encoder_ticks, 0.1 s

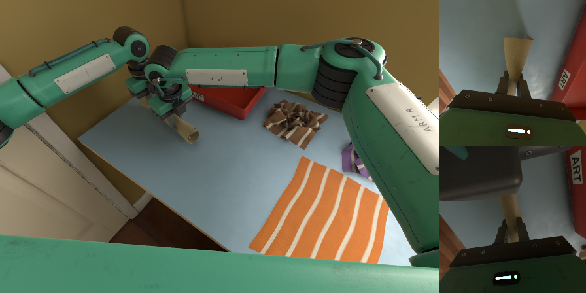R joints 89 -5 -99 75 -94 77 -148, 573 176 77, 10 5 -99, 76 -65 5, 19. L joints 71 43 -72 89 82 -92 -87, 638 251 75, -4 -10 -99, 76 -65 4, 18. Torso joints 552. Base. Head 4 54. Camera 129 7 573, 58 4 -81, 7 -100 0
3060,1988,924,2904,973,2929,362,19,2857,2540,1231,3065,2980,999,1061,18,552,0,0,2048,2094,2662

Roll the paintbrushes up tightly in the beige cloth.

3059,1993,905,2896,952,2921,354,17,2846,2525,1233,3047,2963,1033,1052,16,552,0,0,2048,2095,2662
